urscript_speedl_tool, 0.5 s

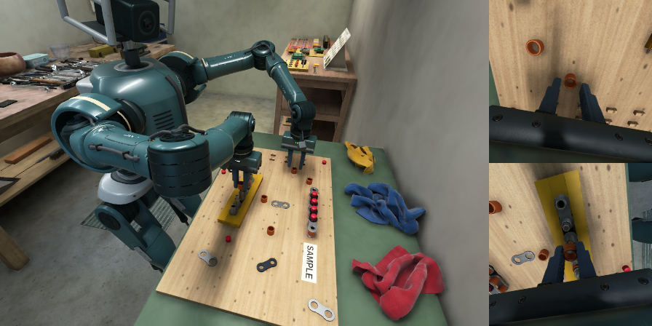R -6 505 574, 1 100 0, -94 0 34, 19. L 192 542 731, 0 100 0, -94 0 34, 31. Base. Camera 1444, 1 59 81, 100 -1 0

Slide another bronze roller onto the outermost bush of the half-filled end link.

speedl(in_tool([-0.002, 0.001, 0.035, -0.02, 0.03, 0.00]), a=5) # right
rq_move(255) # right
speedl(in_tool([0.002, 0.000, 0.037, 0.00, 0.00, 0.00]), a=5) # left
rq_move(184) # left
set_base([0.000, 0.000, 0.000])
